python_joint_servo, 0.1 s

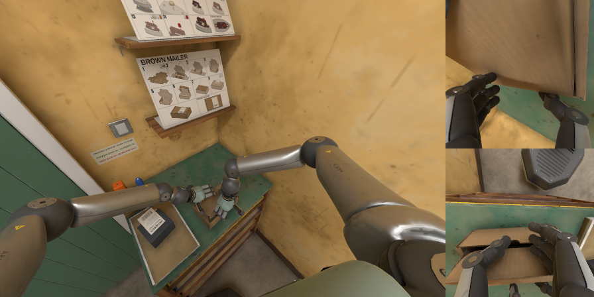R joints 76 32 -109 97 -60 -14 31, 479 -136 921, 3 7 -100, -52 85 5, 30, tips 0 -25 145, 23 23 147, 0 23 147, -23 24 146. L joints 71 20 -111 83 -21 -18 57, 591 -54 926, 37 -48 -80, -1 85 -52, 67, tips 0 42 145, 23 -47 146, 0 -43 147, -23 -43 147. Torso joints 922. Base. Head -16 41. Camera 137 -23 1657, 72 -21 -66, -28 -96 0
right.servo_j([1.331, 0.557, -1.905, 1.685, -1.052, -0.247, 0.537])
right.gripper.move(0.030)
right.move_thumb(0.000, -0.025, 0.145)
right.move_index(0.023, 0.023, 0.147)
right.move_middle(0.000, 0.023, 0.147)
right.move_ring(-0.023, 0.024, 0.146)
left.servo_j([1.230, 0.349, -1.937, 1.446, -0.372, -0.311, 1.003])
left.gripper.move(0.067)
left.move_thumb(0.000, 0.042, 0.145)
left.move_index(0.023, -0.047, 0.146)
left.move_middle(0.000, -0.043, 0.147)
left.move_ring(-0.023, -0.043, 0.147)
torso.move(0.922)
base.move(0.000, 0.000, 0.000)
head.move(-0.279, 0.714)

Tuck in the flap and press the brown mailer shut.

right.servo_j([1.333, 0.584, -1.909, 1.720, -1.010, -0.276, 0.537])
right.move_thumb(0.000, -0.025, 0.146)
right.move_ring(-0.023, 0.026, 0.147)
left.servo_j([1.238, 0.300, -1.943, 1.427, -0.443, -0.359, 1.029])
left.gripper.move(0.064)
left.move_thumb(0.000, 0.039, 0.145)
left.move_index(0.023, -0.036, 0.147)
